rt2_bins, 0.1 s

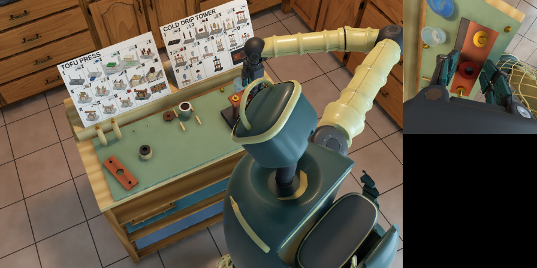R 535 -466 198, 1 0 -100, -97 25 0, 57. Base. Camera -193 465 1627, 42 -36 -83, -71 -70 -6

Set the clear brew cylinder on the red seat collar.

0 137 124 138 128 128 134 118 128 128 128
